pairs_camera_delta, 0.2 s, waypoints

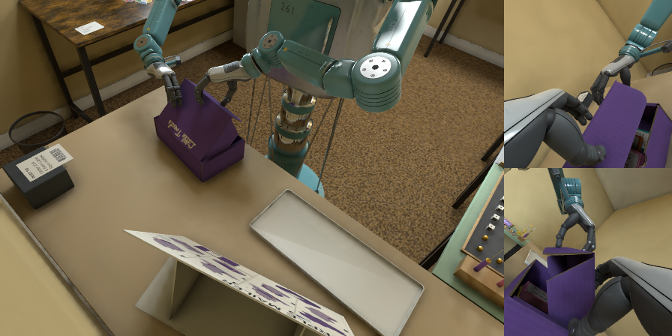R -228 -189 1023, 25 96 13, 36 3 -93, 65, tips 15 8 121, 21 88 125, 4 88 125. L -109 -188 961, -36 65 67, 91 8 40, 48, tips 14 -15 124, 21 -79 125, 4 -79 125. Base. Camera 790, 8 -65 -76

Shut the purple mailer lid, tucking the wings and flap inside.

R: position x=+0 y=+3 z=+5 rotation rx=+0.0 ry=+0.0 rz=+0.0 grip=+15 thumb thumb_x=+0 thumb_y=-16 thumb_z=-2 index index_x=+0 index_y=+0 index_z=+0 middle middle_x=+0 middle_y=+0 middle_z=+0 | L: position x=-1 y=+6 z=+6 rotation rx=-1.7 ry=-5.5 rz=+7.2 grip=-1 thumb thumb_x=+0 thumb_y=-1 thumb_z=+1 index index_x=+0 index_y=+0 index_z=+0 middle middle_x=+0 middle_y=-1 middle_z=+0 | base forward=+0 left=+0 turn_left=+0.0
